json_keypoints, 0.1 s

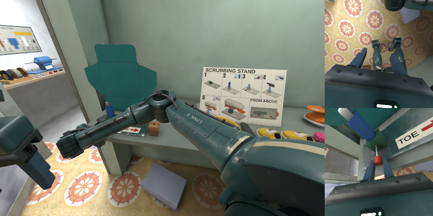R 617 -60 31, 76 -43 -48, -64 -64 -42, 22. L 319 85 198, 1 0 -100, -32 -95 0, 66. Base. Head -35 31. Camera 103 -52 407, 71 -49 -51, -57 -82 0
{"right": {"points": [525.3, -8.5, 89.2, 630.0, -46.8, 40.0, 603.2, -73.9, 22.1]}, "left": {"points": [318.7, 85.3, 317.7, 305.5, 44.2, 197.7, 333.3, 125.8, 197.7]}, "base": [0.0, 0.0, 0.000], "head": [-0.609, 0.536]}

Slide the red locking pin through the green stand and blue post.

{"right": {"points": [529.0, -12.3, 90.7, 629.3, -54.8, 38.2, 610.9, -73.3, 26.0]}}
